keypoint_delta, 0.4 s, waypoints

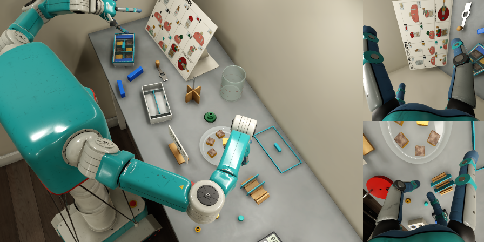R 204 1136 602, 1 100 1, 74 0 -67, 24, tips 0 -18 123, 91 0 113, 0 19 123, -96 0 108. L -216 944 1164, 70 57 42, -6 64 -77, 126, tips 0 73 123, 96 0 108, 0 -73 123, -96 0 108. Base. Camera 1272, 1 83 56, 100 -1 0

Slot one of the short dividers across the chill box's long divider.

R546570450510500502490500496t500500500i504500496m500500500r499500500 L500500500t500500500i501500500r499500500 B500500500
